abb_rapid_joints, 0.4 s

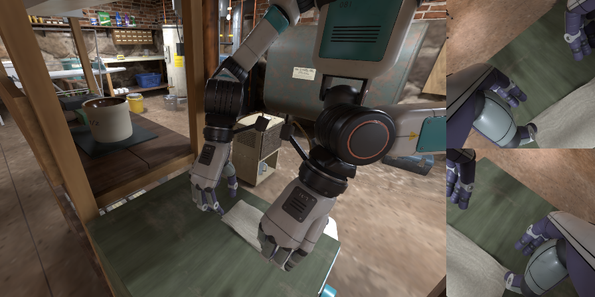R joints 37 22 -49 85 34 -74 44, 528 -56 79, -29 16 -94, 96 5 -28, 36, tips 15 22 122, 21 73 123, 4 73 123, -13 74 120, -27 75 108. L joints 48 30 -66 84 46 -65 47, 534 76 79, -29 -13 -95, -95 12 28, 36, tips 15 -22 122, 21 -73 123, 4 -73 123, -12 -73 119, -28 -76 108. Torso joints 589. Camera 791 171 396, -66 -59 -47, -67 74 1
T_ROB_R: MoveAbsJ [37.0,22.0,-49.2,84.8,33.6,-74.2,44.2], vmax, fine, tool0;
T_ROB_R: g_MoveTo 36.2;
T_ROB_R: Set_thumb [14.8,22.2,122.1];
T_ROB_R: Set_index [21.3,73.4,122.5];
T_ROB_R: Set_middle [3.6,73.4,123.1];
T_ROB_R: Set_ring [-12.5,73.8,119.7];
T_ROB_R: Set_little [-27.3,75.4,107.5];
T_ROB_L: MoveAbsJ [47.9,29.8,-66.4,83.6,46.0,-64.6,46.5], vmax, fine, tool0;
T_ROB_L: g_MoveTo 36.0;
T_ROB_L: Set_thumb [14.9,-21.9,122.1];
T_ROB_L: Set_index [21.2,-72.9,123.4];
T_ROB_L: Set_middle [4.0,-72.9,122.7];
T_ROB_L: Set_ring [-12.1,-73.3,119.4];
T_ROB_L: Set_little [-27.7,-75.7,107.5];
Set_torso [588.6];

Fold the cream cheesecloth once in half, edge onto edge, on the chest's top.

T_ROB_R: MoveAbsJ [33.0,28.2,-48.3,105.8,27.1,-80.8,52.1], vmax, fine, tool0;
T_ROB_R: Set_thumb [14.8,22.1,122.0];
T_ROB_R: Set_index [21.3,73.5,122.5];
T_ROB_R: Set_middle [3.7,72.9,122.7];
T_ROB_R: Set_ring [-12.5,73.9,119.7];
T_ROB_R: Set_little [-27.8,75.4,107.6];
T_ROB_L: MoveAbsJ [45.7,38.4,-64.6,105.0,37.8,-69.8,56.7], vmax, fine, tool0;
T_ROB_L: Set_thumb [15.1,-22.3,122.0];
T_ROB_L: Set_index [21.0,-72.4,123.2];
T_ROB_L: Set_middle [3.8,-73.1,123.2];
T_ROB_L: Set_ring [-12.1,-73.4,119.4];
T_ROB_L: Set_little [-28.0,-75.0,107.7];
